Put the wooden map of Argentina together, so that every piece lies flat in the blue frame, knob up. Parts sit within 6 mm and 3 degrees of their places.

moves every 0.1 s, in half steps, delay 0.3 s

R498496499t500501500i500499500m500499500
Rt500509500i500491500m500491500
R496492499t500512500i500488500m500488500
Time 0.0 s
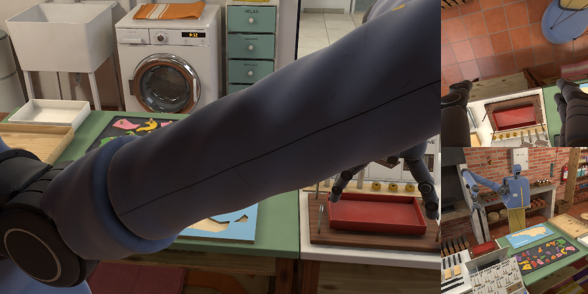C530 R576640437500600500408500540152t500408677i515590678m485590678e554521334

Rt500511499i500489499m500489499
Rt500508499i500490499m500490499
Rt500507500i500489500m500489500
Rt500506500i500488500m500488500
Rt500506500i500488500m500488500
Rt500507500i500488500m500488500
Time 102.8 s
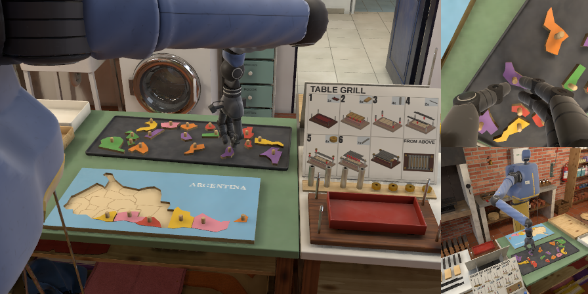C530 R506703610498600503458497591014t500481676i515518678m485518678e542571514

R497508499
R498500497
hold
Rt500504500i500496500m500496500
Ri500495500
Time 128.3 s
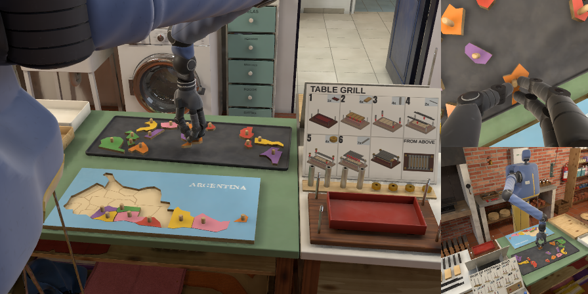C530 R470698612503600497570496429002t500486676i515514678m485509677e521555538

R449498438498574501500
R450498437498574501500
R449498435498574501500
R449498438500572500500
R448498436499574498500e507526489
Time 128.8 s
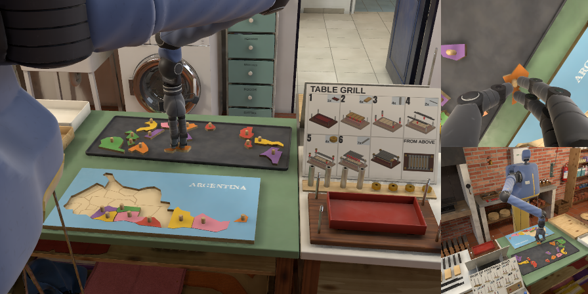C530 R457697597501600496515496401002t500486676i515514678m485509677e526560534

R449498435497574499500e507524489
R449496438498574501500e505524490
R449498435498574501500t500502499i500495498e504524491
R448498436500574500500
R448498436500574500500
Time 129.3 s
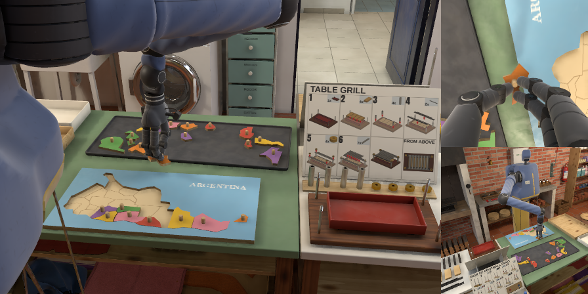C530 R444697580499600496448496415002t500486676i515514678m485509677e528567530

R448500433497574499500
R448498436497574499500
R449498438500572500500e489526502
R449498435500574500500e489522504
R449498435500572500500
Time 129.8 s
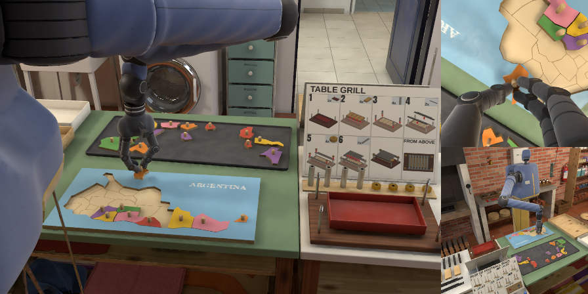C530 R430697563497600498405496468002t500486676i515513678m485509677e527575530

R449498438499572498500
R450496439499570498500
R450498439500570500500e468528517
R453500442500566500500e460496534
R455504445499562498500e447464555
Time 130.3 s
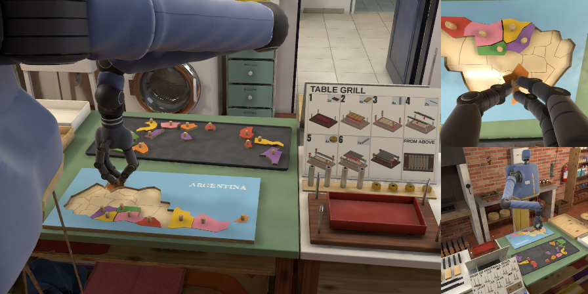C530 R417697546497600501406497535002t500486676i515513678m485509677e520582533

R463504454499552498500e449470547
R468506463500542500500e463484532
R478506471498530501500e473486521
R486504480498520501500e482488513
R491502489500512500500e491492508
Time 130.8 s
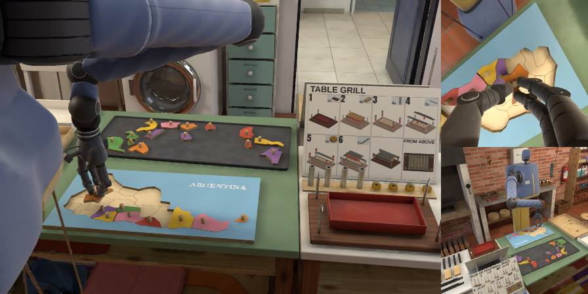C530 R406698532499600503439497579002t500486676i515513678m485509677e507579545

R493502492500506500500e498500501
hold
hold
R499510498501498502500
R499522498504498502500
